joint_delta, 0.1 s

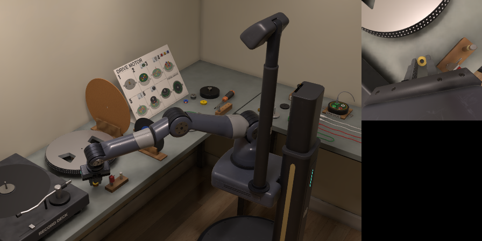R joints -57 77 17 -26 88 -84, 512 510 34, 34 -28 -90, -62 -79 1, 24. Torso joints 428. Base. Camera -624 1637 1261, 46 -72 -51, -84 -54 0

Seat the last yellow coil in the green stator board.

R502474506500517490492
